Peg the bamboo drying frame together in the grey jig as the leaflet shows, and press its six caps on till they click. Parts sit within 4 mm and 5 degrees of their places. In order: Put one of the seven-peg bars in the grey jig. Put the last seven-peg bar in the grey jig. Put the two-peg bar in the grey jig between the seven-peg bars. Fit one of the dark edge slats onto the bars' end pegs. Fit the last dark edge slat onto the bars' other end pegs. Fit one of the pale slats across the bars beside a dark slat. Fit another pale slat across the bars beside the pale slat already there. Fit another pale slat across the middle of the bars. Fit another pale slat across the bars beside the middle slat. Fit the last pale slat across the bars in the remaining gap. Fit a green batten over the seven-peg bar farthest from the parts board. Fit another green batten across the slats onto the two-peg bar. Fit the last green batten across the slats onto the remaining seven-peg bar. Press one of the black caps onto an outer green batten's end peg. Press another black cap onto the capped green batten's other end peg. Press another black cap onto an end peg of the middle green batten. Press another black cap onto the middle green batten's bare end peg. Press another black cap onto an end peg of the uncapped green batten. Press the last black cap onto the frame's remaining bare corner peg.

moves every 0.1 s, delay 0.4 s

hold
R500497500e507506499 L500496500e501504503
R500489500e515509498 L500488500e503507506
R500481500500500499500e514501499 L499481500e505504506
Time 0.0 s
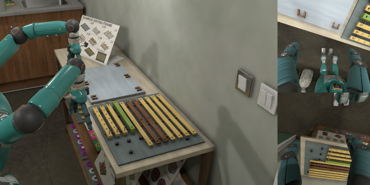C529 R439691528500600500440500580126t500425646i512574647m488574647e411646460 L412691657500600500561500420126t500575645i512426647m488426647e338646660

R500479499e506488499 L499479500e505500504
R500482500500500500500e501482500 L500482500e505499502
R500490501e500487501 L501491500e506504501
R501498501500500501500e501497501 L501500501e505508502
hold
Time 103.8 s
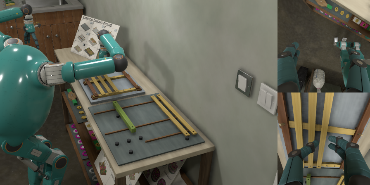C529 R454721701505600501584495554024t500479645i512520647m488520646e474676631 L319696761500600500570500429126t500575645i512426647m488426647e249658742

R537501461500502500500
R537501461500503500500
R537501461500503500500
R537500462500502500500
R538500462500502500500e490489468
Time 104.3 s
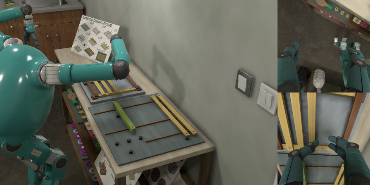C529 R474721680504600501586496551024t500479645i512520647m488520646e475673605 L319696761500600500570500429126t500575645i512426647m488426647e249658742

R538500462500502500500e490488473
R537500461500503500500
R537501461500503500500
R538501461500502500500
R538500461500502500500
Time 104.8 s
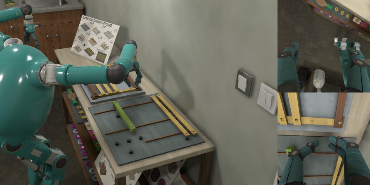C529 R496721656504600501588496546024t500479645i512520647m488520646e470668586 L319696762500600500570500429126t500575645i512426647m488426647e249658742

R537500462500502500500
R537501462500503499500
R537501461499503499500
R537503462499502500500
R535509465500502500500
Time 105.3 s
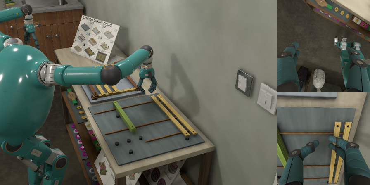C529 R517721635503600501590497542024t500479645i512520647m488520646e466666578 L319696761500600500570500429126t500575645i512426647m488426647e249658742

R527519474500502499500
R516527484500502499500
R507524493
R503516497
hold
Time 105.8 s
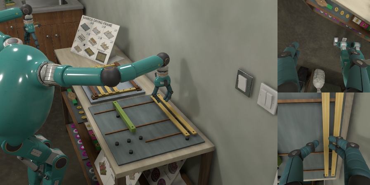C529 R534727617503600501592497539024t500479645i512520647m488520646e467668578 L319696761500600500570500429126t500575645i512426647m488426647e249658742

R500503500
hold
hold
R500501501
R500503501
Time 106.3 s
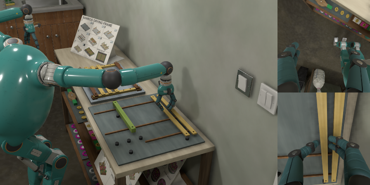C529 R535733616504600501592496538024t500479645i512520647m488520646e468671579 L319696761500600500570500429126t500575645i512426647m488426647e249658742

R500506500
R499507500
R497505499
R495503498
R496503498
R500505500
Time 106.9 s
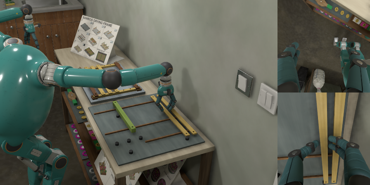C529 R535735616504600501592496538024t500479645i512520647m488520646e468671579 L319696761500600500570500429126t500575645i512426647m488426647e249658742

R502504501
hold
R500500499499501500500
hold
R500500500500500500500
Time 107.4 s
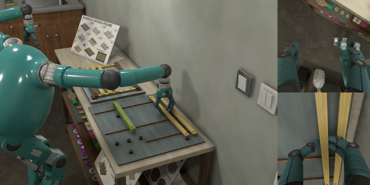C529 R534738616504600501592496538024t500479645i512521647m488520646e467671578 L319696761500600500570500429126t500575645i512426647m488426647e249658742

Rt500504500i500496500m500496500
Rt500505500i500495500m500495500
Rt500505500i500495500
Rt500501500i500499500m500499500
Rt500511496i500492497m500492497
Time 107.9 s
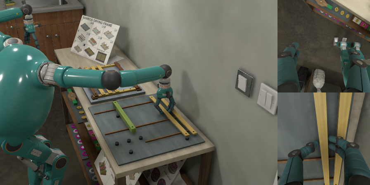C529 R534738615504600500593496538021t500481645i512519647m488519646e467671578 L319696761500600500570500429126t500575645i512426647m488426647e249658742

Rt500521490i500484493m500484493
R500499500t500528485i500478490m500478490
R500494500
R500487500i500478491m500478491e500494501
R500475500e499490501
R497466503
R489464514
R479468526
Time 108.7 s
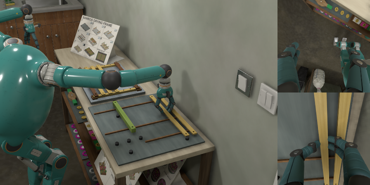C529 R534735615504600500593496538016t500484645i512517646m488517646e467670578 L319696761500600500570500429126t500575645i512426647m488426647e249658742

R472479536
R469492542
R467499544
R467500544
R467500544
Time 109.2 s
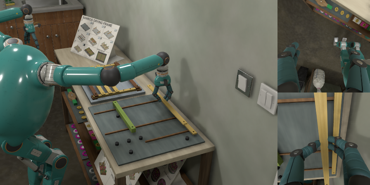C529 R528719623504600501593496537016t500484645i512516646m488517646e466666578 L319696761500600500570500429126t500575645i512426647m488426647e249658742

R467500544e508505518
R467500544500500500500e509505522
R467500544e509505525
R467500544
R467500544
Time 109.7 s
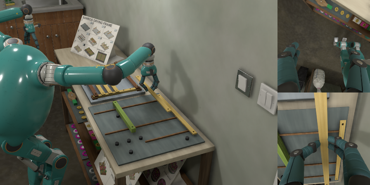C529 R508718650504600500593496537016t500484645i512516646m488517646e470668585 L319696761500600500570500429126t500575645i512426647m488426647e249658742

R467500544
R468500544
R468500544
R467500544e501502542
R467500544 Le500500500
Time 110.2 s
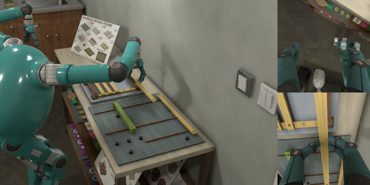C529 R492719672504600500593496537016t500484645i512516646m488517646e474672601 L319696761500600500570500429126t500575645i512426647m488426647e249658742

R468500544500500500500
R467502543
R467498544e490499545
R467502544e487500545
R469505542e485501542
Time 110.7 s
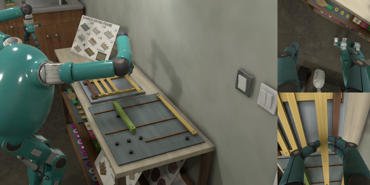C529 R473719698504600500593496537016t500484645i512517646m488517646e475675625 L319697761499600500570500429126t500575645i512426647m488426647e249658742

R477516532
R485525521
R493524510
R498516503
R499508500
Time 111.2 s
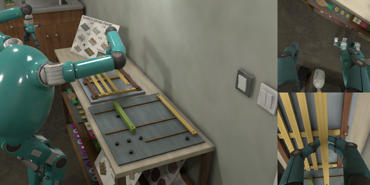C529 R456722720505600500593496537016t500484645i512517646m488517646e468676648 L319696762500600500570500429126t500575645i512426647m488426647e249658742

R499502500
hold
hold
R501502500499501500500
R500504500
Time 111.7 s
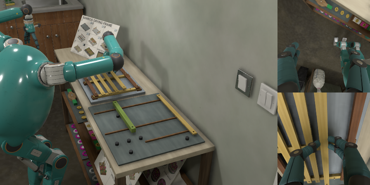C529 R454730723505600500593496537016t500484645i512517646m488517646e467680650 L319696761500600500570500429126t500575645i512426647m488426647e249658742

R500506500
R500506500
R500507500
R500506500
R500504500
hold
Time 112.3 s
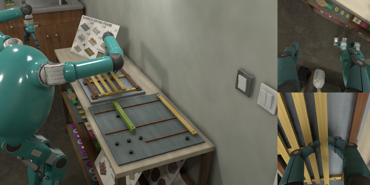C529 R454732723505600499593496537016t500484645i512517646m488517646e467681650 L319696762500600500570500429126t500575645i512426647m488426647e249658742

hold
hold
Rt500513495i500488496m500488496
Rt500501500i500499500m500499500
Rt500499500i500501500m500501500
